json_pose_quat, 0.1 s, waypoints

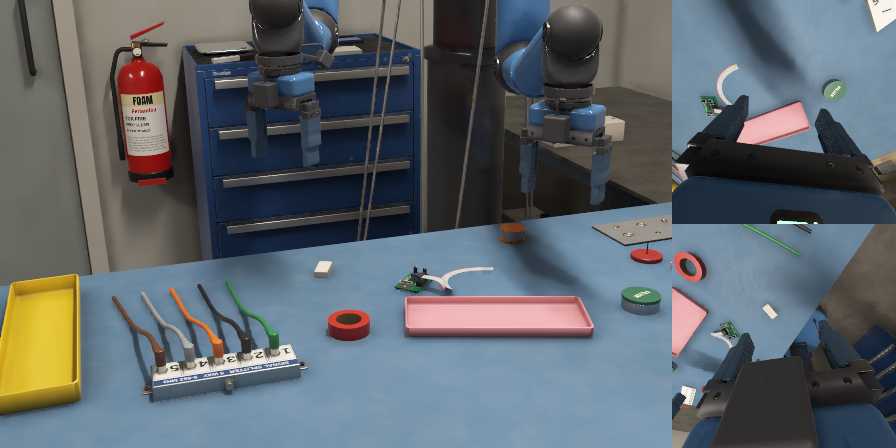R 513 34 201, 0 0 -100, 0 -100 0, 94. L 340 413 159, 0 0 -100, 0 100 0, 94. Camera 1436 853 525, -74 -58 -34, -61 79 -3
{"right": {"position": [0.513, 0.034, 0.201], "rotation": [0.000, 1.000, 0.000, 0.000], "gripper": 0.094}, "left": {"position": [0.340, 0.413, 0.159], "rotation": [0.000, 0.000, -1.000, 0.000], "gripper": 0.094}}

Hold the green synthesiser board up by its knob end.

{"right": {"gripper": 0.054}, "left": {"gripper": 0.054}}
